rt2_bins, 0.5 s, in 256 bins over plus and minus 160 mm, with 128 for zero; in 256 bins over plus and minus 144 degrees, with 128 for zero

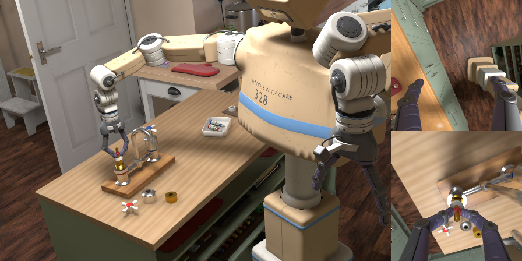R 363 -577 157, 0 0 -100, -100 9 0, 8, tips 0 -12 145, 0 12 145. L 366 456 483, 2 0 -100, 0 -100 0, 126, tips 0 75 146, 0 -74 147. Base. Camera 968 905 1015, -49 -75 -45, -81 58 -10

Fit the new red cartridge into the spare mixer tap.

0 129 129 123 128 128 111 255 128 127 129 128 128 127 128 128 128 128 128 128 0 128 128 128 128 128 128 128 128 128
